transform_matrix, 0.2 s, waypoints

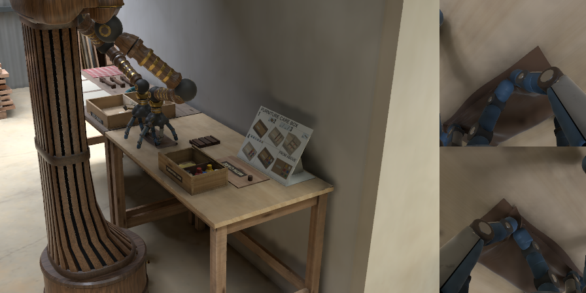R 412 -31 877, 0 -1 -100, 0 100 -1, 0, tips 0 -5 179, 116 0 177, 0 15 178, -115 0 177. L 411 139 877, 0 0 -100, -1 100 0, 1, tips 0 8 178, 116 0 177, 0 -12 178, -116 0 177. Base. Camera -839 -2602 2045, 50 77 -39, 84 -54 1
right matrix: -1.000 0.001 -0.001 0.412 0.001 1.000 -0.006 -0.031 0.001 -0.006 -1.000 0.877; gripper: 0.000; thumb: 0.000 -0.005 0.179; index: 0.116 0.000 0.177; middle: 0.000 0.015 0.178; ring: -0.115 0.000 0.177
left matrix: -1.000 -0.007 -0.001 0.411 -0.007 1.000 -0.002 0.139 0.001 -0.002 -1.000 0.877; gripper: 0.001; thumb: 0.000 0.008 0.178; index: 0.116 0.000 0.177; middle: 0.000 -0.012 0.178; ring: -0.116 0.000 0.177
base: 0.000 0.000 0.000

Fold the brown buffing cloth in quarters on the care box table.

right matrix: -1.000 0.001 -0.001 0.411 0.001 1.000 -0.007 -0.031 0.001 -0.007 -1.000 0.877; thumb: 0.000 0.002 0.175; middle: 0.000 0.008 0.175
left matrix: -1.000 -0.007 -0.001 0.411 -0.007 1.000 -0.001 0.139 0.001 -0.001 -1.000 0.886; gripper: 0.000; thumb: 0.000 0.004 0.175; index: 0.115 0.000 0.177; middle: 0.000 -0.005 0.174
